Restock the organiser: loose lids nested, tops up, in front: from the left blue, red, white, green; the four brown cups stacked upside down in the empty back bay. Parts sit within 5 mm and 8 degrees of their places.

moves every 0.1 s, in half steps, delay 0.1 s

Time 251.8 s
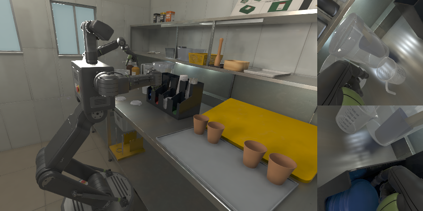C521 R496607605517598496523500597051t515502624i515593625m506544566r490541559l478540553e493554506 L440552648492599515412500452069t515512623i515399625m506457574r491459566l479461559e355536612

R500536497e493536502
R500528497e492530504
R500514497e493514505
R498506496
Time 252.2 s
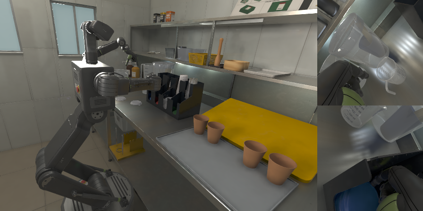C521 R496614605517598496523499597051t515502624i515593625m506544566r490541559l478540553e492560506 L440552648492599515412501452069t515512623i515399625m506457574r491459566l479461559e355536612

hold
R500498497
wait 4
R499498494
R499498492
hold
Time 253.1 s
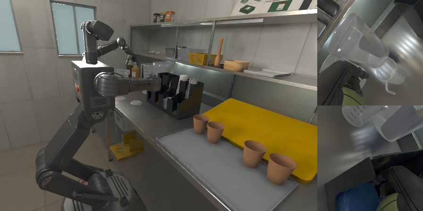C521 R496614605517598496523499597051t515502624i515593625m506544566r490541559l478540553e493560506 L440552648492599515412501452069t515512623i515399625m506457574r491459566l479461559e355536612

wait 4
Rt501506500i500493501
Rt501503500i500497500
Rt500499500i500501500
Rt500498500i500503500
Rt500496500i500504500
Rt500492500i500507500m500500502r500500502l500500502
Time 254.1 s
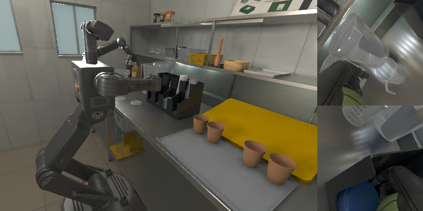C521 R496614604517598496523499597055t515500624i515596625m506544566r490541559l478540553e493560506 L440552648492599515412501452069t515512623i515399625m506457574r491459566l479461559e355536612

Rt500492500m500499505r500498503l501498503
Ri500502500m500500506r500498503l501498503
Rt501500500i500498500m500500505r500499503l501499503
R500496497t500502500l500500502
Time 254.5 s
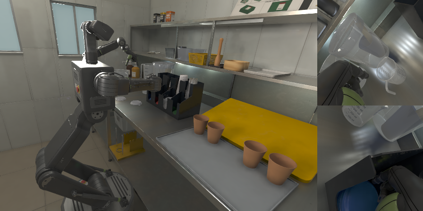C521 R496614604517598496523499597065t515493624i515600625m506544572r490539563l479538557e493560506 L440552648492599515412501452069t515512623i515399625m506457574r491459566l479461559e355536612

R500494497i500499500r500500502
R500490497m500500501r500500502l500500501
R500484497l500500501
R500466497l500500501
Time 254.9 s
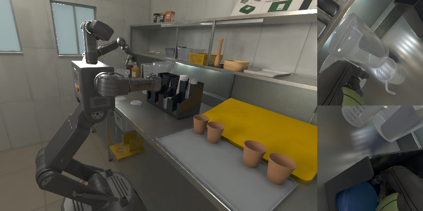C521 R496613604517598496523499597062t515494624i515600625m506544574r490540565l479539558e493559506 L440552648492599515412501452069t515512623i515399625m506457574r491459566l479461559e355536612

R500442497
R499418494500502500500
R499398494
R498390493e496440502
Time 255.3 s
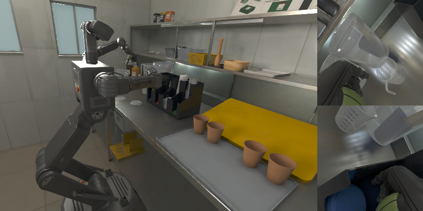C521 R496597604517598497524499597062t515494624i515599625m506544574r490540566l479539559e494551505 L440552648492599515412501452069t515512623i515399625m506457574r491459566l479461559e355536612

R492394488
R488410470500502500500
R491432447500504500500
R506452423500508500500e544460445
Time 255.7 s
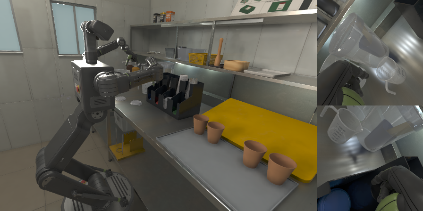C521 R494578599517598496525499597062t515494624i515599625m506544574r490540566l479539559e497541501 L439552649492599515412501452069t515512623i515399625m506457574r491459566l479461559e355536612

R523468403500512500500e553464427
R534478394500514500500e555478418
R538482392500516500500e550488415
R539482393499516502500e543490414
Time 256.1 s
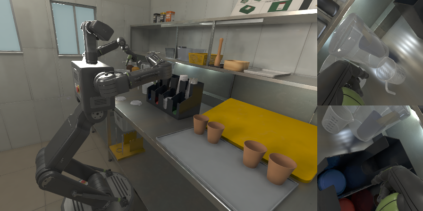C521 R501573578517598496535498594062t515494624i515599625m506544574r490540566l479539559e508535483 L440552648492599515412501452069t515512623i515399625m506457574r491459566l479461559e355536612

R539482393499514502500e537490412
R538480392499514502500
R539482390497516500500
R541482392498516499500
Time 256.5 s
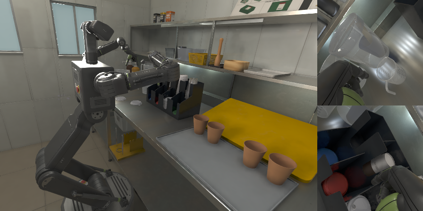C521 R509569555516598493545499589062t515494624i515599625m506544574r490540566l479539559e515533463 L440552648492599515412501452069t515512623i515399625m506457574r491459566l479461559e355536612

R541480392500514500500
R539480393499514502500e507496401
R539482393499514502500
R539482393497514500500
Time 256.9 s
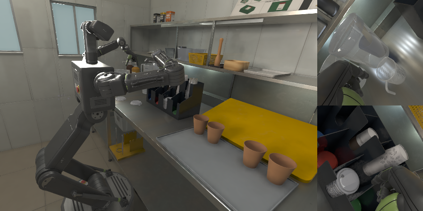C521 R517565533515599492554498584062t515494624i515599625m506544574r490540566l479539559e517533442 L440552648492599515412501452069t515512623i515399625m506457574r491459566l479461559e355536612

R539480393497516500500
R538480395500516500500
R538482395500514500500
R538480395500514500500e472510411
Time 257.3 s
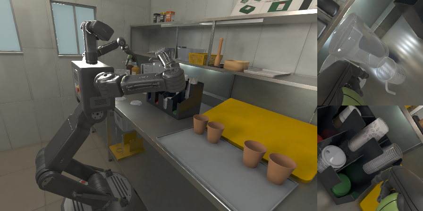C521 R525561510514599491563498578062t515494624i515599625m506544574r490540566l479539559e514536422 L440552648492599515412501452069t515512623i515399625m506457574r491459566l479461559e355536612

R539480393497514500500e466508414
R538480392497514500500
R538480395500514500500
R540480396500516500500
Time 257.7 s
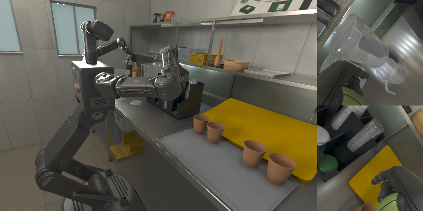C521 R533557490513599489570499572062t515494624i515599625m506544574r490540566l479539559e508538408 L440552648492599515412501452069t515512623i515399625m506457574r491459566l479461559e355536612

R538480395499514502500
R538480395499512502500
R538480395498510499500
R537480399498508499500
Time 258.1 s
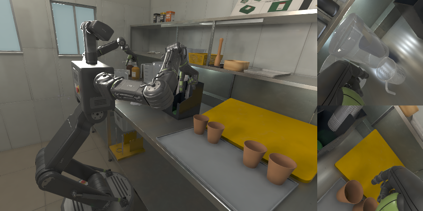C521 R541553467511599488576499565062t515494624i515599625m506544574r490540566l479539559e499543394 L440552648492599515412501452069t515512623i515399625m506457574r491459566l479461559e355536612

R535480405
R528484420
R519488444
R509494469
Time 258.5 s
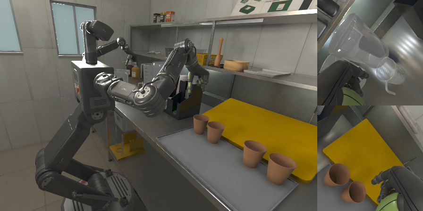C521 R548550447511599487578499563062t515494624i515599625m506544574r490540566l479539559e491547386 L440552648492599515412501452069t515512623i515399625m506457574r491459566l479461559e355536612

R503496490
hold
hold
hold
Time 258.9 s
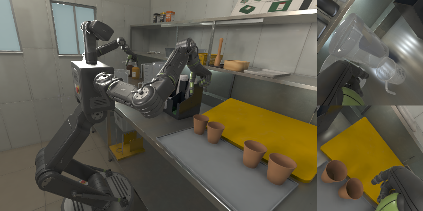C521 R549550446512598487578499563062t515494624i515599625m506544574r490540566l479539559e490547386 L440552648492599515412501452069t515512623i515399625m506457574r491459566l479461559e355536612

hold
hold
R497498500
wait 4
B500503500
B500511500
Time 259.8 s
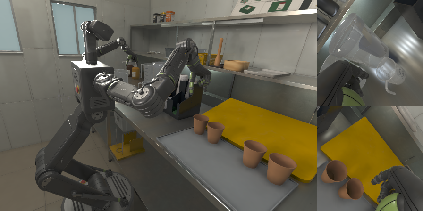C521 R549550446512598487578499563062t515494624i515599625m506544574r490540566l479539559e490547386 L440552648492599515412501452069t515512623i515399625m506457574r491459566l479461559e355536612

B500521500
B500532500
R491494511 B500541500
B500548500
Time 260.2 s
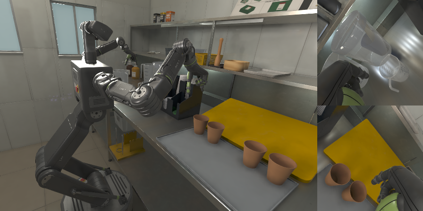C521 R545550452511599487578499563062t515494624i515599625m506544574r490540566l479539559e486547393 L436551654492598516412501452069t515512623i515399625m506457574r491459566l479461559e350536619

B500554500
B500559500
B500562500
B499563501
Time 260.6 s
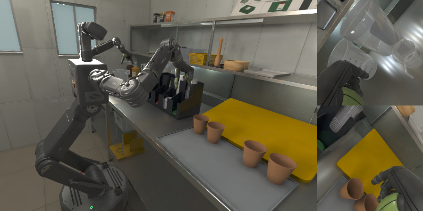C521 R532550472512598487578499563062t515494624i515599625m506544574r490540566l479539559e473547411 L423552673492599515412501452069t515512623i515399625m506457574r491459566l479461559e338536638

B499563501
B500561500
B500557500
B500552500
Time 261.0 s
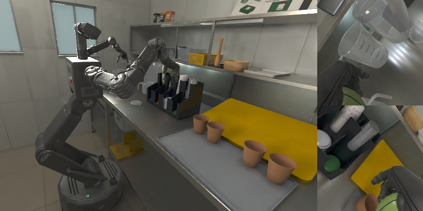C521 R514550497512598487578499563062t515494624i515599625m506544574r490540566l479539559e455547439 L405552699492599515412501452069t515512623i515399625m506457574r491459566l479461559e319536665

B500545500
B500538500
B500528500
B500519500
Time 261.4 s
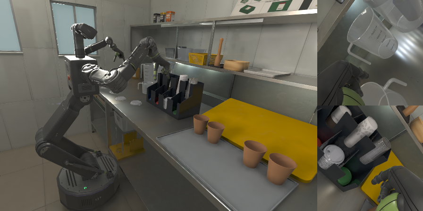C521 R504550513512598487578499563062t515494624i515599625m506544574r490540566l479539559e445547453 L395552714492599515412501452069t515512623i515399625m506457574r491459566l479461559e310536679

B500509501
B501508508
B502518523
B503533541
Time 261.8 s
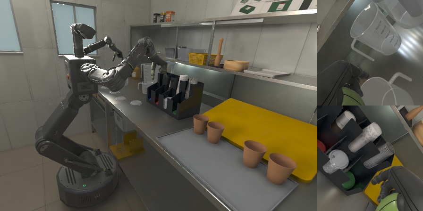C521 R503550518512599488577499564062t515494624i515599625m506544574r490540566l479539559e445547460 L390551718492598516413501451069t515512623i515399625m506457574r491459566l479461559e304536682

B503544555
B504550562
B504550560
B503542551
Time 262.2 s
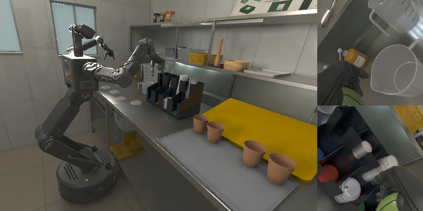C521 R497550554514598489567499574062t515494624i515599625m506544574r490540566l479539559e450547485 L358552737490599514421500439069t515512623i515399625m506457574r491459566l479461559e280537687

B502529536
B501513518
hold
hold
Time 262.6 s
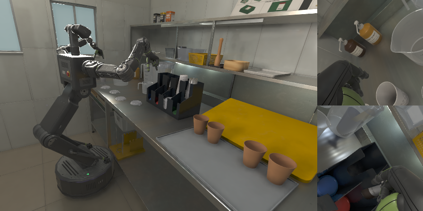C521 R489549583515598490558499581062t515494624i515599625m506544574r490540566l479539559e450547508 L329552748489599512428501430069t515512623i515399625m506457574r491459566l479461559e259536689

hold
R492494507500500500500
hold
hold
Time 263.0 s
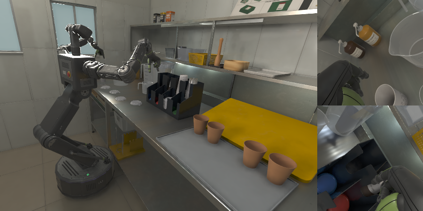C521 R491550580514599491559499581062t515494624i515599625m506544574r490540566l479539559e450547507 L332552746488598513428501430069t515512623i515399625m506457574r491459566l479461559e259536689

hold
hold
hold
hold
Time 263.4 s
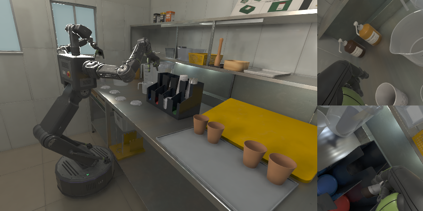C521 R490550581514599491559499581062t515494624i515599625m506544574r490540566l479539559e450547507 L331552746488599513428501430069t515512623i515399625m506457574r491459566l479461559e259536689

R494502501500494500500t500503500i500497500
R492506501500488500500t500506501i500494501m500500499r500501499l500501500
R487514500500478500500t500504500i500496500m500500501r500501501
R484520500500468500500t500504501i500497501m500500499r499500500
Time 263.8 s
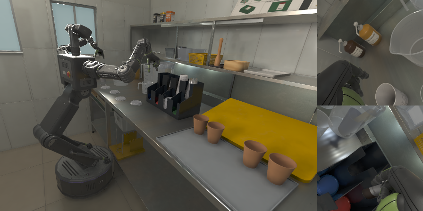C521 R489551581515599492553499585056t515498625i515595626m506544574r490540565l478539559e449548506 L331552746488599513428501430069t515512623i515399625m506457574r491459566l479461559e259536689

R482524503500462500500t500499500i500502500m500500501r500500501
R481526505500462500500t500499500i500501500
R479526504500460503500i500500499
R480526502500460503500
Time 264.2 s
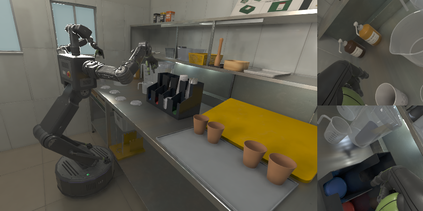C521 R486556582517598496529499596056t515499625i515595626m506544575r490540566l478540559e447549503 L331552746488599513428501430069t515512623i515399625m506457574r491459566l479461559e259536689

R482524503500460500500
R482524503500460500500
R482524503502462501500
R482526503500462503500
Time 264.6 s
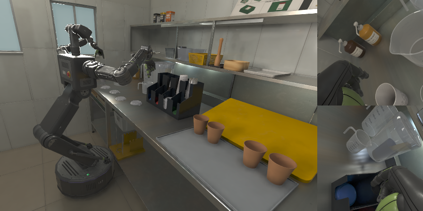C521 R483561584518598500503499600056t515499625i515594625m506544575r490540566l478540559e446550501 L331552746488599513428501430069t515512623i515399625m506457574r491459566l479461559e259536689

R482526503499460502500
R482524503500460500500
R482526503500460500500
R483526502502460501500
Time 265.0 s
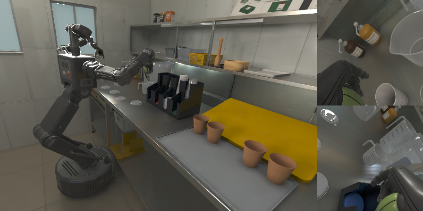C521 R479567585516599505474499597056t515499625i515595625m506544575r490540566l478540559e446550501 L331552746488599513428501430069t515512623i515399625m506457574r491459566l479461559e259536689

R483524502502460501500
R483524502500462500500
R483526502499462502500
R483526505499460502500
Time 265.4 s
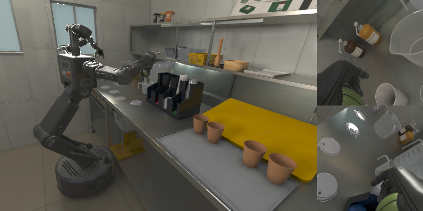C521 R476573586514598510447499585056t515499625i515595625m506544575r490540566l478540559e447550503 L331552746488599513428501430069t515512623i515399625m506457574r491459566l479461559e259536689

R485526503500460500500
R485526503500460500500
R483524502500460500500
R485524503500462500500
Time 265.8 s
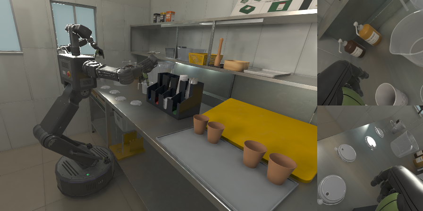C521 R472579587511598514425499566056t515499625i515595625m506544575r490540566l478540559e450550506 L331552746488599513428501430069t515512623i515399625m506457574r491459566l479461559e259536689

R485524503502462501500
R486526502499460502500
R486526502500460500500
R485526503500462500500
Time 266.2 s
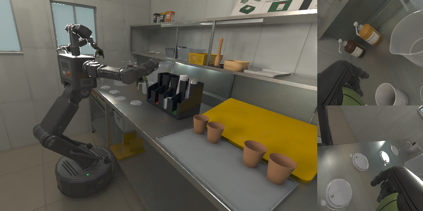C521 R469586588506599516407499538056t515499625i515595625m506544575r490540566l478540559e453551512 L331552746488599513428501430069t515512623i515399625m506457574r491459566l479461559e259536689

R485526503500462500500e513496526 Le498500499
R486526502500460500500
R488524503500460500500
R488528503499462502500
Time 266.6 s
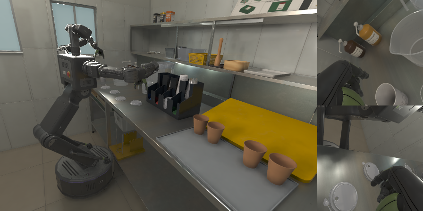C521 R466591589502598518401499513056t515499625i515595625m506544575r490540566l478540559e456550516 L331552746488599513428501430069t515512623i515399625m506457574r491459566l479461559e259536689

R488526503500462500500
R488526503500462500500
R488528503500460500500
R486530502500460500500
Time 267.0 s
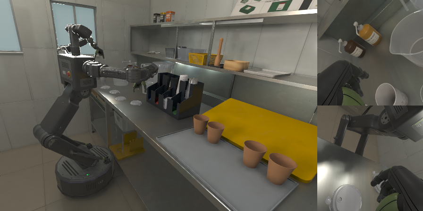C521 R463598590496598517402499481056t515499625i515595625m506544575r490540566l478540559e459552524 L331552747488599513428501430069t515512623i515399625m506457574r491459566l479461559e259536689

R486532502500462500500
R486536504500462500500
R486544504500466500500e509506527
R486552504500474500500e507504523
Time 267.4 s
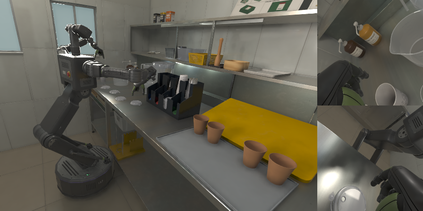C521 R460606591491598515412499453056t515499625i515595625m506544575r490540566l478540559e461554530 L331552746488599513428501430069t515512623i515399625m506457574r491459566l479461559e259536689

R489546501500484500500e503510512
R493534499502492501500e502510510
R496516499e500506503
hold
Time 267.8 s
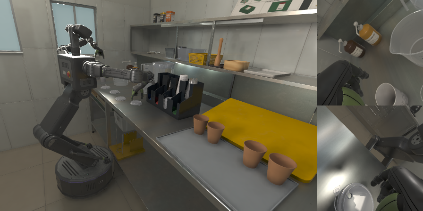C521 R458615592489598514417499444056t515499625i515595625m506544575r490540566l478540559e462555532 L331552747488599513428501430069t515512623i515399625m506457574r491459566l479461559e259536689

hold
hold
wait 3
R498500499
R496504499498498499500
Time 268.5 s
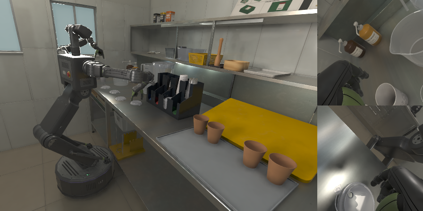C521 R458615592489598514417499444056t515499625i515595625m506544575r490540566l478540559e462555532 L331552747488599513428501430069t515512623i515399625m506457574r491459566l479461559e259536689

R493508499498496499500
R492508501500496500500
R494508501500496500500
R496508499
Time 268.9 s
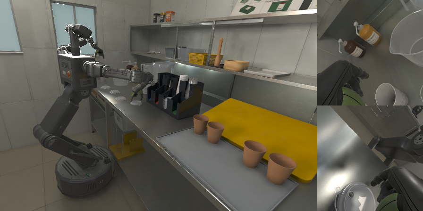C521 R456617592489599514418499443056t515499625i515595625m506544575r490540566l478540559e462556533 L331552747488599513428501430069t515512623i515399625m506457574r491459566l479461559e259536689

R497508500
R498508499
R500508497
R500508497
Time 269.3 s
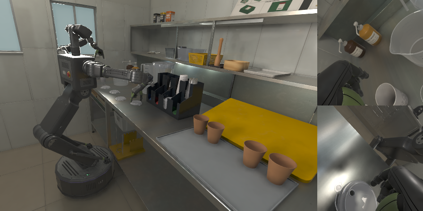C521 R456620593489599513419499442056t515499625i515595625m506544575r490540566l478540559e462557534 L331552747488599513428501430069t515512623i515399625m506457574r491459566l479461559e259536689

R498508499
R498508499
R498508499
R498498499
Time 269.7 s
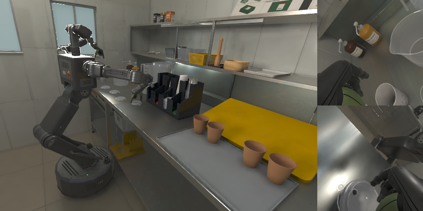C521 R456621593490599513419499442056t515498625i515595625m506544575r490540566l478540559e462557534 L331552746488599513428501430069t515512623i515399625m506457574r491459566l479461559e259536689

hold
hold
hold
R500498497
